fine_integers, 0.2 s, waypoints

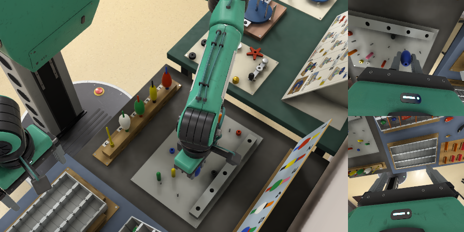R 452 -344 1063, 0 0 -100, 0 -100 0, 110. L 624 -55 840, 0 0 -100, 0 -100 0, 28. Base. Camera 858 -423 1797, -33 41 -85, 79 61 -2
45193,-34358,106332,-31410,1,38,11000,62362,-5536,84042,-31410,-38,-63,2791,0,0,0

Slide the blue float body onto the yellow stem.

45220,-34329,106249,-31419,4,17,11000,58360,-6651,86877,-31419,48,113,0,-28,0,0
